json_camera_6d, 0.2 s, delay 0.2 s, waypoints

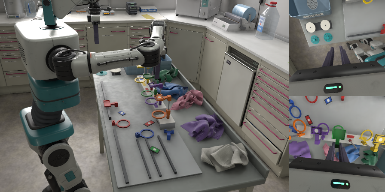R 64 -108 1353, -2 87 49, -24 -48 85, 15. L -297 -341 1577, -3 87 49, 24 48 -84, 24. Base. Camera 738, 3 -87 -49
{"right": {"position": [0.064, -0.108, 1.353], "rotation": [-0.972, 0.102, -0.213, -0.235, -0.480, 0.845], "gripper": 0.015}, "left": {"position": [-0.297, -0.341, 1.577], "rotation": [0.969, -0.093, 0.227, 0.244, 0.483, -0.841], "gripper": 0.024}, "base": [0.000, 0.000, 0.000]}

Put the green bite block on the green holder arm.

{"right": {"position": [0.063, -0.100, 1.357], "rotation": [-0.972, 0.114, -0.204, -0.233, -0.477, 0.847], "gripper": 0.000}, "left": {"position": [-0.297, -0.341, 1.576], "rotation": [0.969, -0.093, 0.227, 0.244, 0.484, -0.841], "gripper": 0.024}, "base": [0.000, 0.000, 0.000]}
